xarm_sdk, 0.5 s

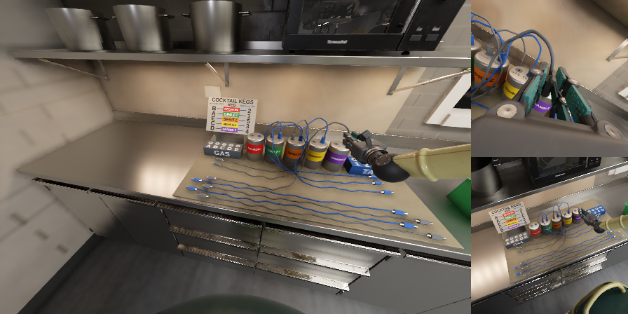R 777 -398 269, 99 2 -13, 4 -98 20, 18. Base. Camera 136 10 604, 80 10 -60, 13 -99 0
arm.set_servo_cartesian([777.2, -397.7, 268.9, 123.6, -76.0, 58.1])
arm.set_gripper_position(137)
base.move(0.0, 0.0, 0.0)

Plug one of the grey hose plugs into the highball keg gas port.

arm.set_servo_cartesian([866.4, -337.7, 248.8, 161.1, -89.3, 30.6])
arm.set_gripper_position(2)
base.move(-0.1, 0.0, 0.0)
